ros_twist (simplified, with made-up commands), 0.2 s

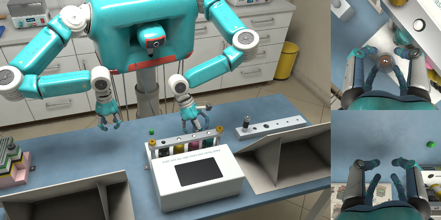R 277 -247 130, 0 0 -100, 80 59 0, 38, tips 0 -26 123, 26 0 123, 0 26 123, -26 0 123. L 414 74 92, 34 27 -90, 94 -14 31, 52, tips 0 32 123, 33 0 123, 0 -33 123, -32 0 123. Base. Camera 1054 -320 838, -71 28 -65, 39 92 -2

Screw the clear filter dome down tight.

right_twist: {linear: {x: 0.000, y: 0.000, z: 0.000}, angular: {x: 0.00, y: 0.00, z: 0.00}}
right_gripper: {position: 0.039}
right_thumb: {thumb_x: 0.000, thumb_y: 0.000, thumb_z: 0.000}
right_index: {index_x: 0.000, index_y: 0.000, index_z: 0.000}
right_middle: {middle_x: 0.000, middle_y: 0.000, middle_z: 0.000}
right_ring: {ring_x: 0.000, ring_y: 0.000, ring_z: 0.000}
left_twist: {linear: {x: -0.003, y: -0.003, z: -0.001}, angular: {x: -0.01, y: 0.01, z: 1.65}}
left_gripper: {position: 0.049}
left_thumb: {thumb_x: 0.000, thumb_y: -0.017, thumb_z: 0.000}
left_index: {index_x: -0.016, index_y: 0.000, index_z: 0.000}
left_middle: {middle_x: 0.000, middle_y: 0.012, middle_z: 0.000}
left_ring: {ring_x: 0.012, ring_y: 0.000, ring_z: 0.000}
cmd_vel: {linear: {x: 0.000, y: 0.000}, angular: {z: 0.00}}
